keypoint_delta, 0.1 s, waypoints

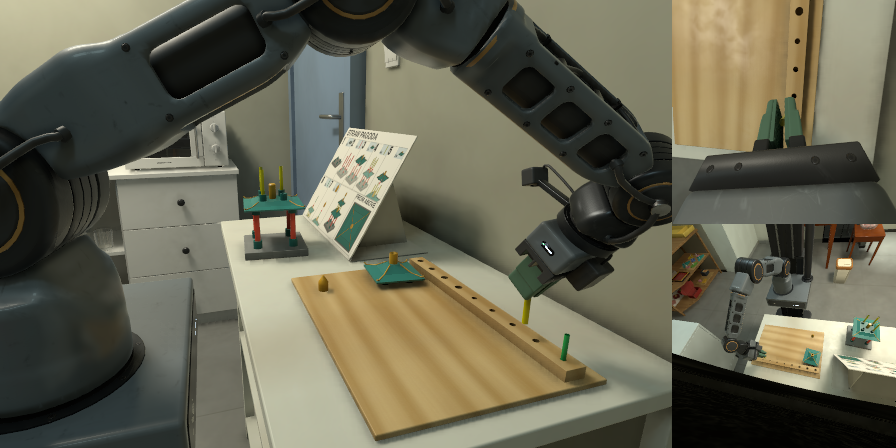R 251 218 505, -28 80 52, 88 -1 48, 7. Base. Camera 320, 0 27 96, 100 0 0

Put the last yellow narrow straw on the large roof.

R462474543506499504493499498 B500500500
